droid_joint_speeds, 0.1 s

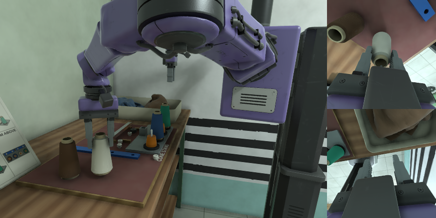R joints 135 66 54 111 -37 -109 65, 457 -309 236, 0 0 -100, 18 -98 0, 50. L joints 143 75 28 122 -58 -91 16, 414 341 119, 0 0 -100, -76 -65 0, 43. Torso joints 736. Base. Camera 62 762 341, 37 -90 -23, -92 -38 3

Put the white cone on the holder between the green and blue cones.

[0.00, -0.01, 0.00, 0.01, 0.00, 0.01, 0.01, 0.47, -0.30, -0.73, 0.42, 0.02, 0.27, 0.35, 0.36, 0.61, 0.002, 0.000, 0.000, 0.00]
